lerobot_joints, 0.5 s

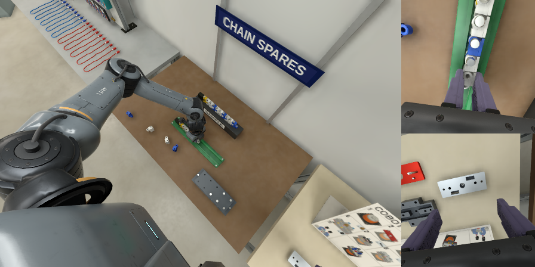R joints -59 123 0 107 -26 2 127, 340 -486 186, 0 0 -100, 0 100 0, 94. L joints 57 45 -103 87 -51 -21 39, 394 283 49, 0 0 -100, 100 3 0, 18. Torso joints 673. Base. Head 47 69. Camera 198 41 921, 25 27 -93, 73 -68 0
{"right_j1.pos": -58.7, "right_j2.pos": 123.4, "right_j3.pos": 0.4, "right_j4.pos": 106.8, "right_j5.pos": -26.1, "right_j6.pos": 1.6, "right_j7.pos": 127.1, "right_grip.pos": 100, "left_j1.pos": 56.9, "left_j2.pos": 45.2, "left_j3.pos": -103.0, "left_j4.pos": 86.8, "left_j5.pos": -51.1, "left_j6.pos": -20.5, "left_j7.pos": 38.6, "left_grip.pos": 20, "t1.pos": 673.4, "forward.pos": 0.0, "left.pos": 0.0, "turn_left.pos": 0.0, "pan.pos": 46.9, "tilt.pos": 68.7}

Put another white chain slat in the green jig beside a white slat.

{"right_j1.pos": -58.7, "right_j2.pos": 123.4, "right_j3.pos": 0.4, "right_j4.pos": 106.8, "right_j5.pos": -26.1, "right_j6.pos": 1.6, "right_j7.pos": 127.1, "right_grip.pos": 100, "left_j1.pos": 56.9, "left_j2.pos": 45.2, "left_j3.pos": -103.0, "left_j4.pos": 86.8, "left_j5.pos": -51.1, "left_j6.pos": -20.6, "left_j7.pos": 38.6, "left_grip.pos": 32, "t1.pos": 673.4, "forward.pos": 0.0, "left.pos": -0.1, "turn_left.pos": 0.0, "pan.pos": 46.8, "tilt.pos": 68.7}
